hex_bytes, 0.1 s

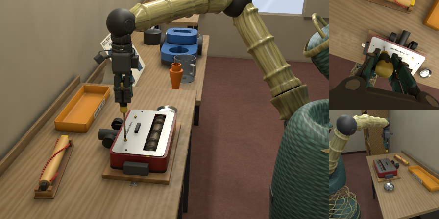R -122 536 1186, 1 100 0, 5 0 100, 31. Camera 744, 1 44 90, 100 -2 0

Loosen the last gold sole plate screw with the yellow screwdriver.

7FF80B8058117F6AA8CFD
